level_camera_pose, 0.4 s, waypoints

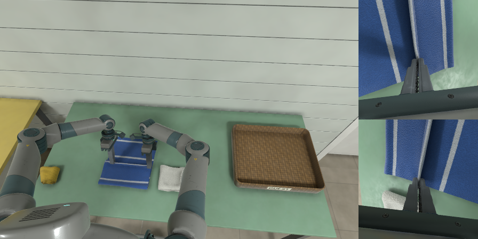R -192 1192 533, -5 90 -43, 10 43 90, 4. L -409 1192 563, -4 90 -43, -9 -43 -90, 3. Base. Camera 1228, -1 81 58, 100 2 0
R452798383495590457510543590004 L398798391496590457491457410003 B500500500

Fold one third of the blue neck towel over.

R452796384496591459511541591044 L398796392496592460490460409043
